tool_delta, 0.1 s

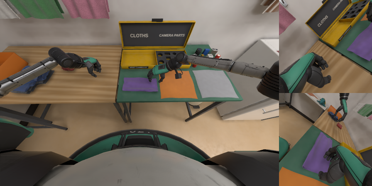R 109 517 397, -6 100 1, -99 -6 15, 46, tips 15 16 124, 21 77 125, 4 77 125, -13 77 121, -27 79 109. L -267 443 402, -1 100 1, -28 1 -96, 27, tips 15 -26 124, 21 -67 126, 4 -67 125, -13 -68 122, -27 -70 109. Base. Head 0 57. Camera 568, 0 87 50, 100 0 0

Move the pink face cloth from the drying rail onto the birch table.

R502500503500501495499t500499500m500500500r500500500l500500500 L490508497499500499499t500500500i500500500m500500500r500501500l500500500 B500500500
